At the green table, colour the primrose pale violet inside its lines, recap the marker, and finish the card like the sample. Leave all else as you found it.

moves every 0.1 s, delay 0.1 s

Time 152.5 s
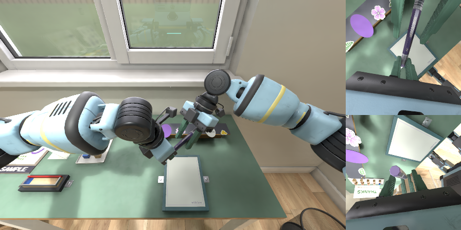C540 R509590319455584469558500418045e594557290 L498597310531593521557500418013e405554289

R499469500e498481503 L498500499
R499463499e497479503 L485502497499504502500
R499467499 L469506495498508505500
R499480500 L454510493497512507500
R500493500 L444513492495514509500e462496478
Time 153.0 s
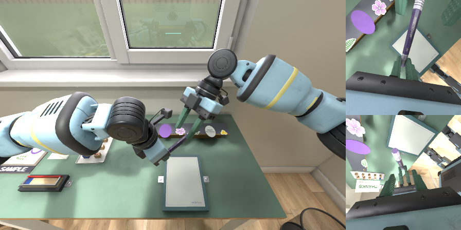C540 R509575319455584469558500418045e593549291 L492598309529594518553500415013e400554286

L440513491495515510500e462495475
R502501500500499499500 L440511491496515510500e464495473
R512505498503493497500 L439512491497515510500
R524509495506486494500 L440513492497515511500
R537513493509480492500 L443520492497515511500
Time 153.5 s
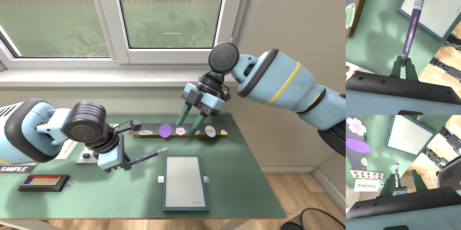C540 R511574318458585468561500421045e594548291 L460605304516599505527501404013e380553272

R545516492512475490500 L450528493498515511500
R548517492513473490500 L467538496499511508500
R547516492513472491500e525496487 L484543498500507505500e499512496
R547516493514472492500 L494534499
R546515494516473494500 L498518500500501501500
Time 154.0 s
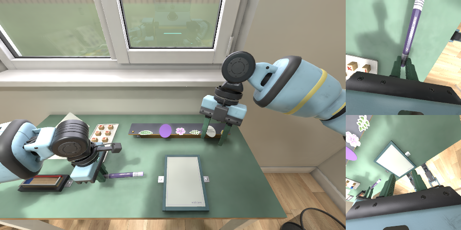C540 R534583314486596476590502456045e604547286 L439622301501600500505500400013e372557263

R543515494515475496500 L500507500
R537513495513478497500
R525509497509484497500
R514505498505491498500 L500500500
hold
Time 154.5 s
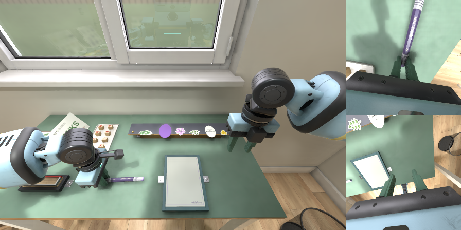C540 R554590311500600498600500497045e620549275 L438627301500600500504500400013e372559263

R502500500500499500500
hold
R500500500
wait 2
L500500500500500500514
hold
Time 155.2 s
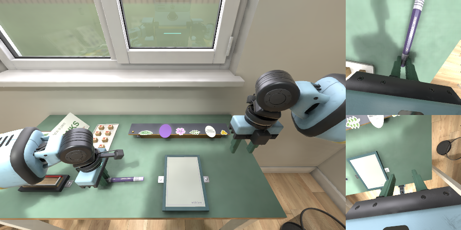C540 R556590311500600500600500500045e622549274 L438627301500600500504500400013e373559263

hold
hold
L500488500
L500465500
L500449501
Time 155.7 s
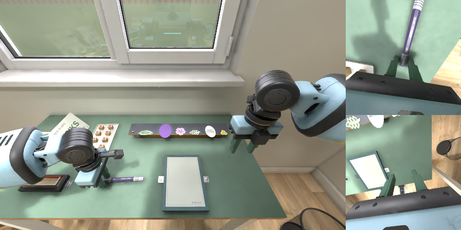C540 R556590311500600500600500500045e622549274 L438625301500600500504500400027e372558263

L500444500
L501457500e500481502
L500479500
hold
hold
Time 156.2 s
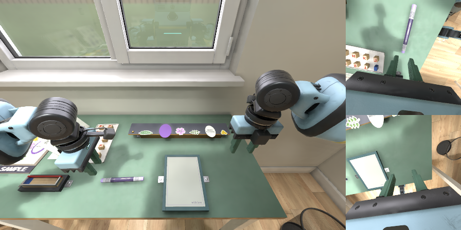C540 R556590311500600500600500500045e621549274 L438602301500600500504500400027e371549263

hold
hold
L510501509500500500540
L521501520500501500540
L530501529500501500540
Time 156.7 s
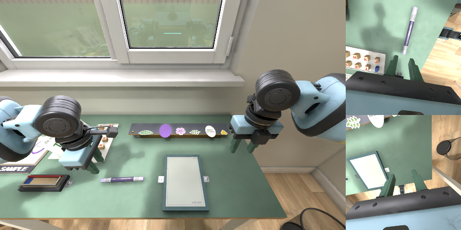C540 R556590311500600500600500500045e622549274 L441603304500600500504500400037e373549265

L535500534500500500540
L538500536500500500539
L539501537501501500500e541498531
L538501537e543497528
L538500537501501500500e543498524
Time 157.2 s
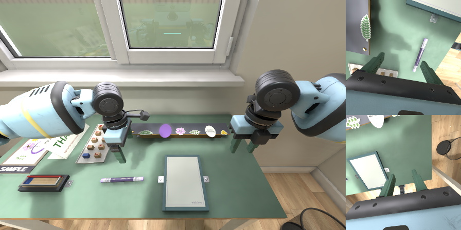C540 R556590311500600500600500500045e621549274 L460603322500600499502499400097e392550282

L538500537
L538500538501501500500
L538500538
L537501537
L535503535501501500500
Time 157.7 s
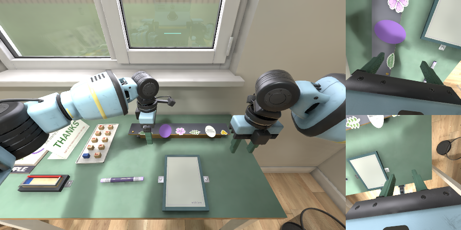C540 R556590311500600500600500500045e621549274 L481603342500600499501499400097e418550293

L530505530
L519507519
L508508510
L501506504
hold
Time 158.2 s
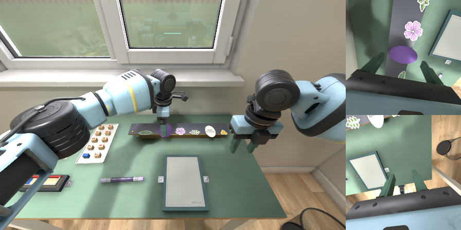C540 R556590311500600500600500500045e621549274 L492607353500600499500499400097e440551296

hold
L500500501
hold
hold
L500508499502500500500
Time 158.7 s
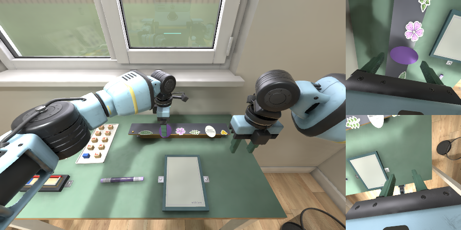C540 R556590311500600500600500500045e621549274 L492607353500600500500500400097e441551296

L500516498503499500500
L500517498e496505500
L500512499
L500506500
L500503500
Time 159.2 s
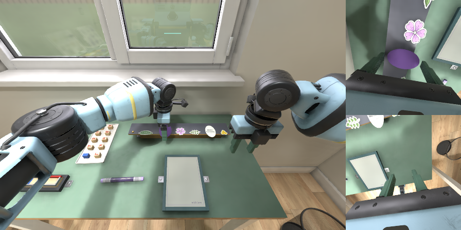C540 R556590311500600500600500500045e621549274 L492613353500600502501502400097e439553296

hold
hold
L500503500
L500504500
L500505500
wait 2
L500504500
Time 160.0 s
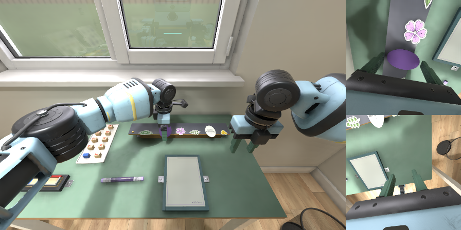C540 R556590311500600500600500500045e622549274 L492614353500600504502504400097e439554296

L500504500499500501497
hold
L500503499498501500497
hold
L500503498499500500497
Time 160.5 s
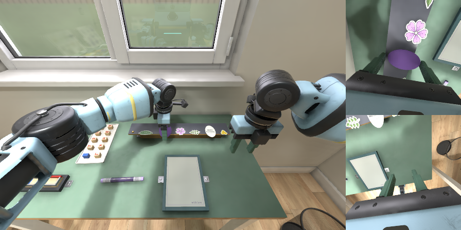C540 R556590311500600500600500500045e622549274 L492613353500600504501504400091e439554296

hold
L500503498498500500497
hold
L500503498498501501497
hold
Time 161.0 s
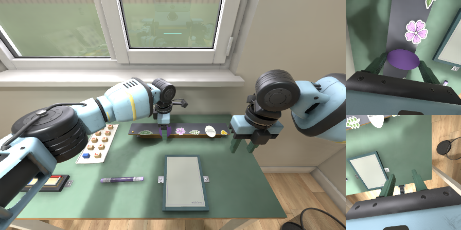C540 R556590311500600500600500500045e621549274 L492613353500600504502504400085e438554296

L499504499499500500500
hold
hold
hold
L500504488499500501497
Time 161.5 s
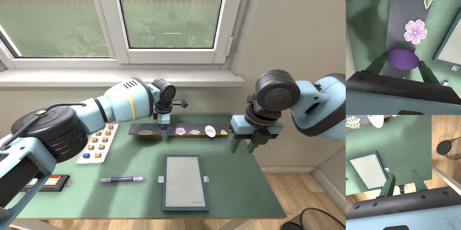C540 R556590311500600500600500500045e621549274 L492613353500600504501504400085e438554296

L500503476
L500503470498500500500
L499503474499500500500
L500506484506500500500
L500508494512500500500
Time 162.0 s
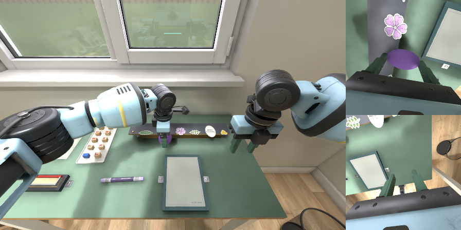C540 R556590311500600500600500500045e622549274 L492614342500600506502506400085e430554295

L500502496508501500500e490496499
L501494496
L503489494492500500500
L506489488485500500500
L515493475487500500500
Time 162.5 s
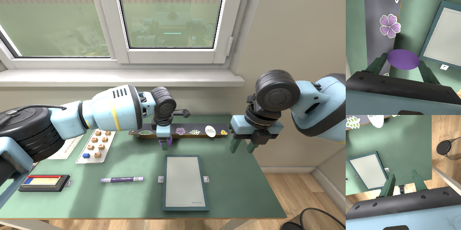C540 R556590311500600500600500500045e622549274 L493612339500600509501509400085e426553295

L525497463493500500500
L530501456
L531503455e513501501
L531504456e516501501
L530506457500501500500e518505500
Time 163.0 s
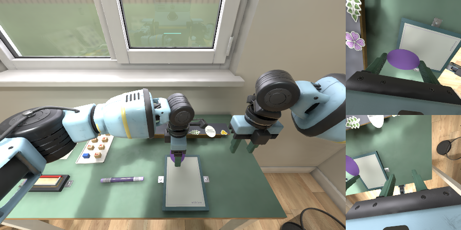C540 R556590311500600500600500500045e622549274 L507611318500600500501500400085e432554295

L525515463e518510499
L520522471e515513498
L512520483e511510499
L504513494e503507499
L500506500
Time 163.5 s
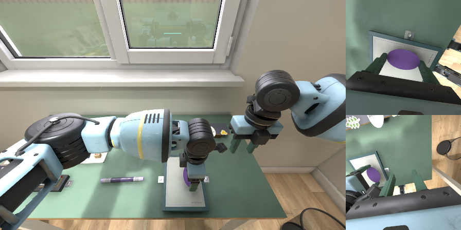C540 R556590311500600500600500500045e621549274 L517619303499600500500500400085e441558295

hold
hold
L500501500
hold
hold
L499504499
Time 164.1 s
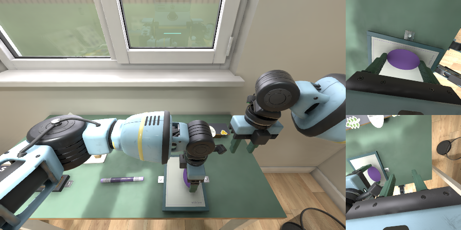C540 R556590311500600500600500500045e621549274 L517621303500600500500500400085e441560295

L498507498500499500500
L498508498
L499506499
hold
L500502500500500500505
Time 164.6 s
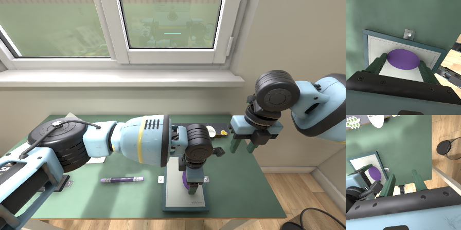C540 R556590311500600500600500500045e622549274 L517624302500600500501500400085e440561295

hold
hold
L500502499500500500500
L500501499
L500498499
L500494499
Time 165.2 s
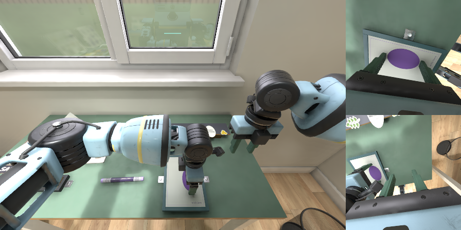C540 R556590311500600500600500500045e622549274 L516624302500600500502500400090e440561295

L500495500
L500499501
hold
L500501500500500500460
L500500499500500500460
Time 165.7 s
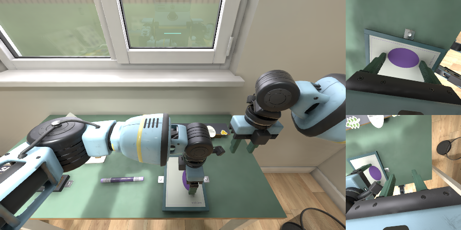C540 R556590311500600500600500500045e622549274 L516623302500600500501500400090e440561295

L500500500500500500460
L500500500500500500460
L500500500500500500466
hold
hold
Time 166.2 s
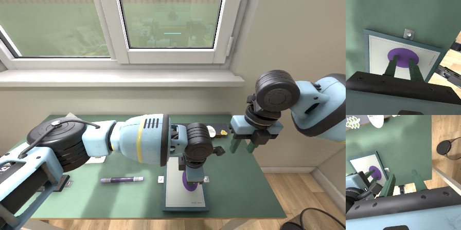C540 R556590311500600500600500500045e621549274 L516623302500600500501500400026e440561295

hold
L500502500
L500506500
L500507500
hold
L500505500
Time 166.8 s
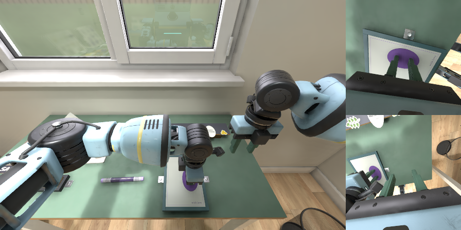C540 R556590311500600500600500500045e622549274 L517624303500600500501500400026e440562295

hold
hold
R498502508500492500538 L500491500
R496505517500483500500 L498475500
R494507524500475500500 L490461501e487478503
R492508528500470500500 L478457500500500500510e478473503
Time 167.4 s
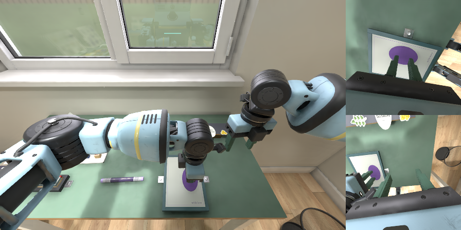C540 R555592316500600500599500517072e620550275 L516617302500600500501500400026e439559295

R491509530500467500500e481500515 L463465500
R491509530500467500500e481501514 L451478500
R492508530501468500500e480501514 L446486501
R491510530501468500500e480502513 L445489500
R492509531501467500500e479501513 L444489500
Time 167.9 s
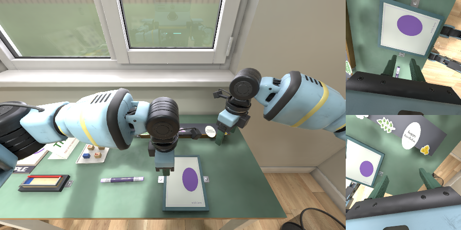C540 R550596332500600499572500570083e610551283 L493603302500600500501500400036e419550294

R492509530500467500500e477501513 L444489500
R492509528500467500500 L444489500
R492509527501468500500 L445489500
R494510524501471500500 L449490500
R495511520500476500500 L455490500
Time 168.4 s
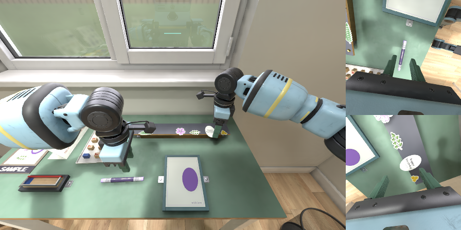C540 R546601347500600500520500598083e598552289 L463597302500600500501500400036e391547282

R497511513500485500500 L468493500
R498510507501493500500 L482497500
R500506503501497500500 L493499500
hold
R500500500
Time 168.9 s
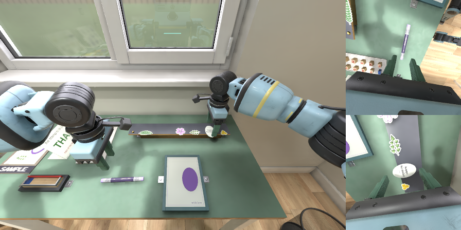C540 R545606352500600500499500600083e592554292 L451594302500600500501500400036e380546273

hold
hold
R501509501501500500500
R502516502503500500500
R501517501
R500513501
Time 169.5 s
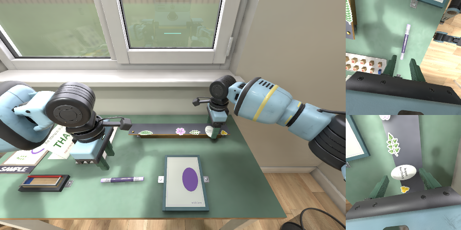C540 R545610353500600503500497600083e592556291 L451594302500600500501500400036e380546273

R500507500
hold
hold
R500502500
R500503500500500500497
R500503500500500500496
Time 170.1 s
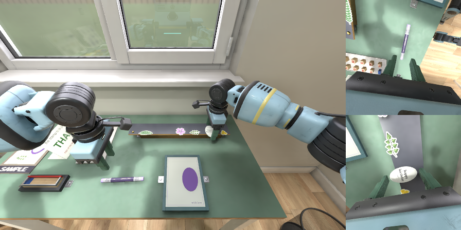C540 R545613353500600503500497600083e593557291 L451594302500600500501500400036e380546273

hold
R500503499499500499497
hold
R500503498498500500497
hold
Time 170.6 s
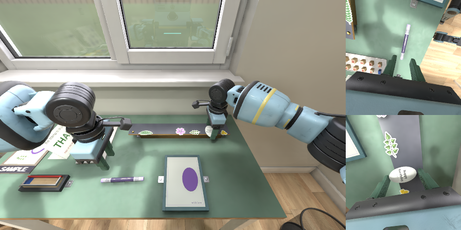C540 R545613354500600504500496600075e593557291 L451594302500600500501500400036e380546273

R500503498499500500497
hold
R501503499499500499497
hold
hold
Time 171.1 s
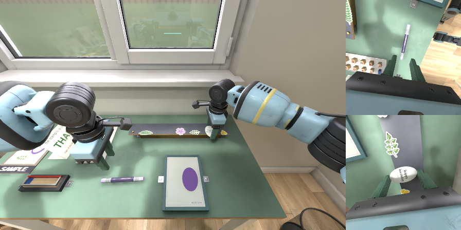C540 R545613353500600504500496600071e593557291 L451594302500600500501500400036e380546273

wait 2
R500503490499500500497e507498498
R500503481
R501502476
R501503479500500500500
R500505487506500500500
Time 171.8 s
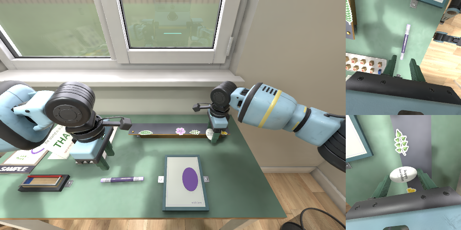C540 R545612347500600504500496600071e598557289 L451594302500600500501500400036e380546273

R500506494512500500500
R500500497509499500500
R500493497501500500500
R497488494492500500500
R493489488486500500500
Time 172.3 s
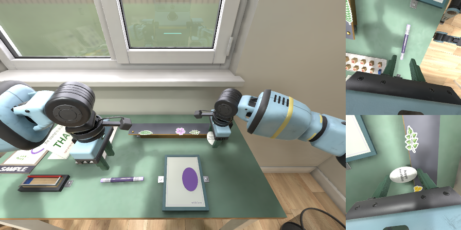C540 R545612343500599516500484599071e604557285 L451594302500600500501500400036e380546273

R483494474488500500500
R473498461494500500500e496499502
R468502454e496500502
R468504454499500500500
R467507453
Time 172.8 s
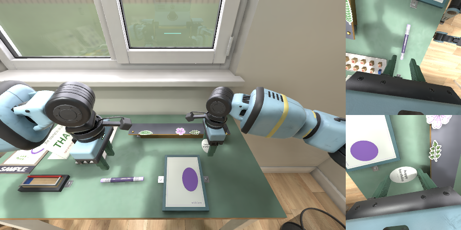C540 R535610327500600501499499600071e601556288 L451594302500600500501500400036e380546273

R468508455
R472515461
R478522469
R487521482
R495514493
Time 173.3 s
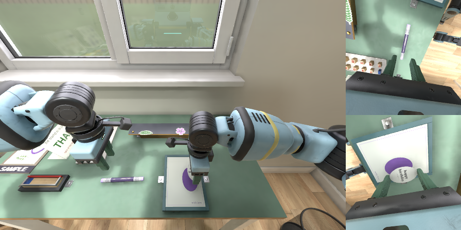C540 R519617305501600500500500600071e594563289 L451594302500600500501500400036e380546273

R500507500
hold
hold
hold
R500502499500501501500
R499504499
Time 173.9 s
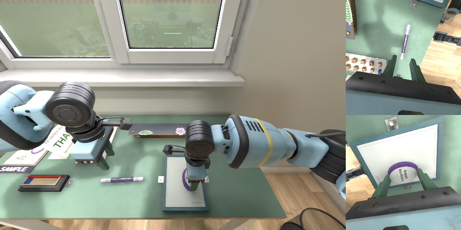C540 R518621304500600500499500600071e593565289 L451594302500600500501500400036e380546273

R499506499
R500506500
R500504500
R500501500500500500505
hold
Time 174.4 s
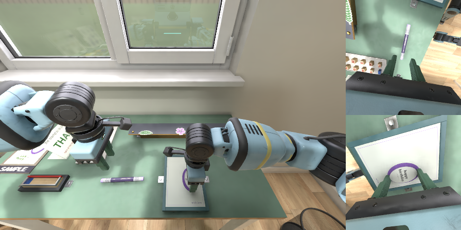C540 R518623304500600500500500600071e594566289 L451594302500600500501500400036e380546273

hold
hold
R500500500
R500497500e501495501
R500493500
hold
